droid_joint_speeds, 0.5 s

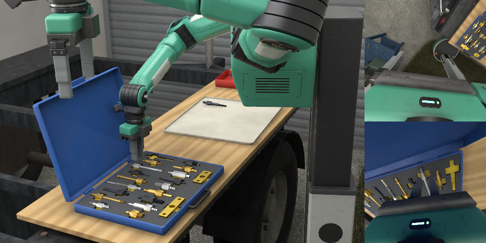R joints 63 40 -99 107 -119 73 -81, 478 -160 65, 1 -1 -100, -44 -90 0, 20. L joints 24 111 -7 107 114 -101 13, 389 560 550, 0 0 -100, 0 -100 0, 110. Torso joints 861. Base. Camera 64 1437 827, 15 -92 -37, -99 -15 -4

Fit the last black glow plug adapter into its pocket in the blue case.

[-0.06, 0.20, 0.09, 0.19, -0.03, 0.07, 0.65, 0.74, 0.00, 0.00, 0.00, 0.00, 0.00, 0.00, 0.00, 0.00, 0.000, 0.000, 0.000, 0.000]
